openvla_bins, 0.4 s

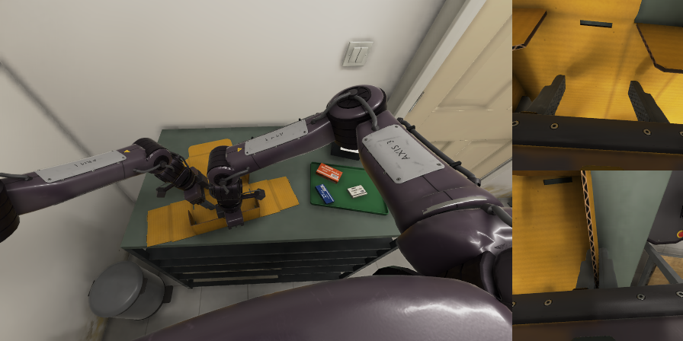R -73 170 686, 0 62 79, 29 75 -59, 3. L -167 93 738, 37 48 80, -29 -76 59, 80. Base. Head -16 52. Camera 670, 0 -61 -79

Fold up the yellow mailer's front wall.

124 117 137 128 128 128 0 104 95 149 113 89 159 185 128 128 128 128 128
